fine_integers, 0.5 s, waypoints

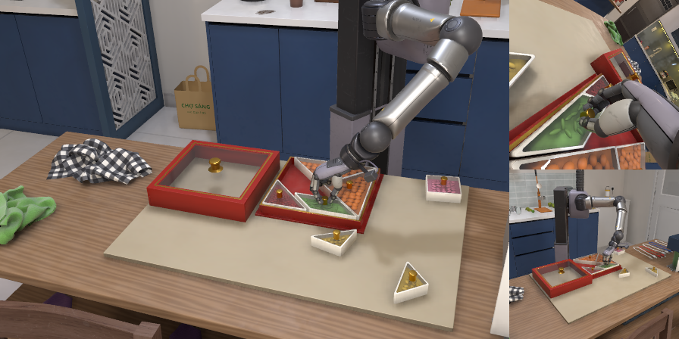R 246 -517 64, -7 -5 -100, -72 -69 8, 7, tips 12 28 104, 20 48 105, 5 48 105, -8 36 47. Base. Camera 1122 -1307 852, -71 48 -51, 59 81 -6
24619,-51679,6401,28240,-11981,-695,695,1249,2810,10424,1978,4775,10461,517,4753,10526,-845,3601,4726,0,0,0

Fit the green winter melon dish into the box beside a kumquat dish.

24597,-51680,5956,28233,-11982,-576,679,1246,2671,10416,1982,4843,10457,517,4813,10528,-843,3605,4719,-4,-7,0
